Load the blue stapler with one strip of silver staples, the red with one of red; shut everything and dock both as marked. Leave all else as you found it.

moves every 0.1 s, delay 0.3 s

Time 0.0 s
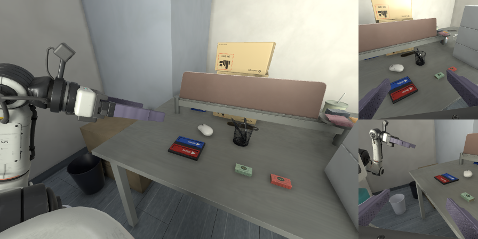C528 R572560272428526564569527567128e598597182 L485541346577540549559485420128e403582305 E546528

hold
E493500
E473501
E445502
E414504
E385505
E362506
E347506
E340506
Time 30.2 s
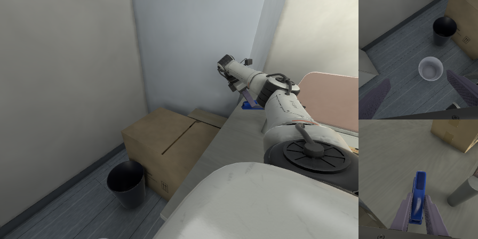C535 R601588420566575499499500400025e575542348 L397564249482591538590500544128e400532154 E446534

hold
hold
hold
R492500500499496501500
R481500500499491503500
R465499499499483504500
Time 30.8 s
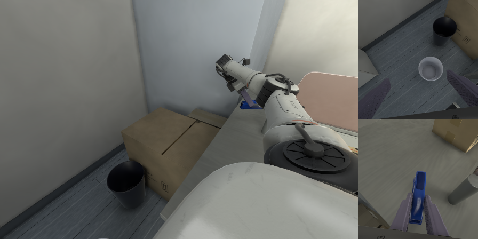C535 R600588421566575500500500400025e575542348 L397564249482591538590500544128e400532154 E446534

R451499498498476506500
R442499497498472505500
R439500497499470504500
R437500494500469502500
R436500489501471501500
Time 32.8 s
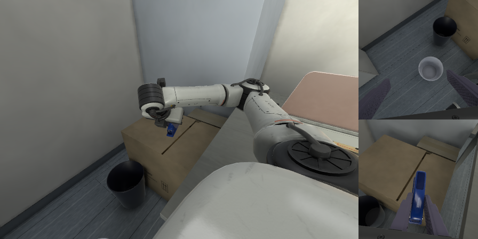C535 R498590377517577562596500473025e557545353 L397564249482591538590500544128e400531154 E446534

R497499498500499500500
hold
hold
hold
hold
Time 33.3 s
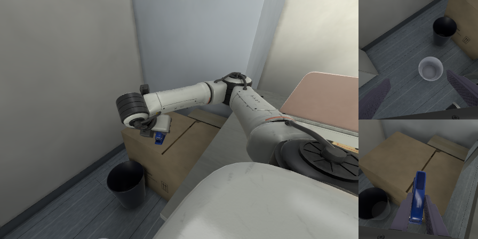C535 R486591366512576563598500481025e546541355 L397564249482591538590500544128e400532154 E446534

B496500496
B485500485
B470501471
R502499500 L502498500 B456502457
R502499500 L502499500 B447502447
R502499500 B443503443
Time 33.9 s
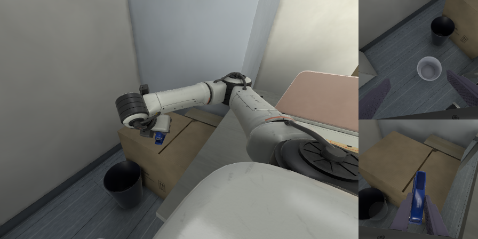C535 R487591366513576563598499481025e547541355 L397564249482591538590499544128e401532154 E446534

B444503444
R500499499 B449503450
L499500500 B459502459
R499500500 B473501472
R498500500 B489500488
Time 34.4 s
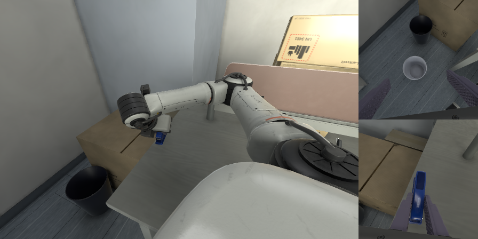C535 R487591366512576564598500482025e542541357 L397564249482591538590500544128e399532154 E446534

R497500500 L498501500
hold
L500500499
hold
R500500500
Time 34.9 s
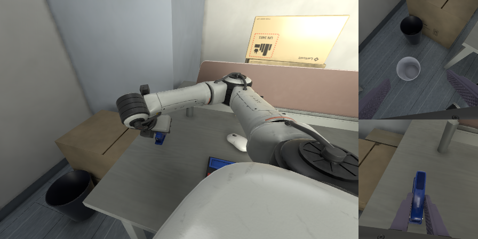C535 R486591366512576564598499482025e547541355 L397564249482591538590500544128e401532154 E446534

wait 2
R500503500
R500509500e499497500
R500517500e499498500
R500521500e500503500
R500522500
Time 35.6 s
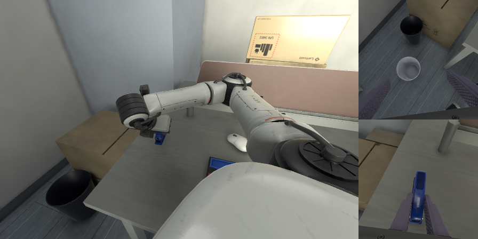C535 R486592366512576563598500482025e546541355 L397564249482591538590500544128e400532154 E446534

R500519499
R500515499
R500510500
R500505500
hold
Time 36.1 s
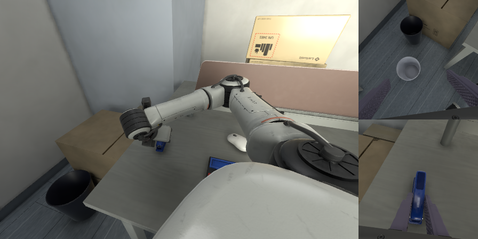C535 R486601366512576564598500481025e546543355 L397564249482591538590500544128e400532154 E446534

hold
R500501500500500500531
hold
hold
hold
hold
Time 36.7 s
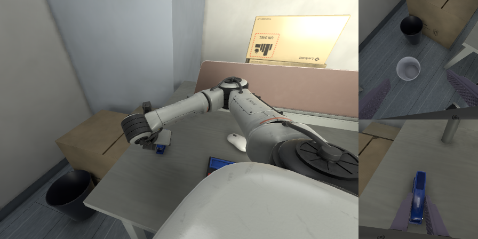C535 R486605366512576564598500482025e546544355 L397564249482591538590500544128e400532154 E446534

hold
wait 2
R498494495500500500504
R496487488499499500500e493488501
R488480478496493498500e486477500 Le500500499
R479477470492486494500e479469499
